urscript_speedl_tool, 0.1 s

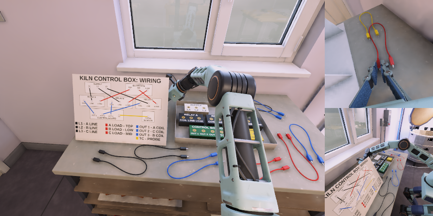R -23 564 721, -63 75 20, 31 1 95, 11. Base. Camera 588, 0 63 77, 100 0 0

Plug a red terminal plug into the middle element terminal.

speedl(in_tool([0.048, 0.001, -0.117, 0.00, 0.00, 0.00]), a=5)
rq_move(255)
set_base([0.000, 0.000, 0.00])
